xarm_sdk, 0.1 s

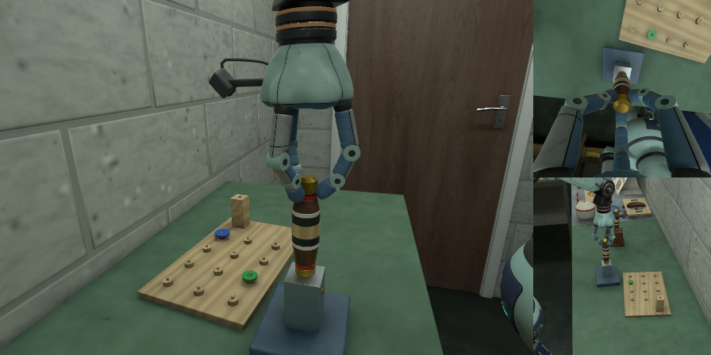R 299 329 1070, -1 -1 -100, -8 -100 1, 19, tips 0 -17 146, 15 9 146, -17 8 146. Base. Camera 133 633 1190, 56 -77 -30, -82 -58 -2
arm.set_servo_cartesian([298.7, 328.7, 1069.8, 179.5, 0.3, -4.6])
arm.set_gripper_position(112)
arm.move_thumb(0.0, -16.8, 146.0)
arm.move_index(14.5, 8.8, 146.1)
arm.move_middle(-16.6, 7.9, 146.0)
base.move(0.0, 0.0, 0.0)

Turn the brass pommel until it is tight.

arm.set_servo_cartesian([298.7, 328.7, 1070.8, 179.3, 0.1, -25.9])
arm.set_gripper_position(24)
arm.move_thumb(0.0, -10.3, 142.5)
arm.move_index(7.1, 4.8, 142.1)
arm.move_middle(-8.0, 4.4, 142.0)
base.move(-0.2, -0.1, 0.0)
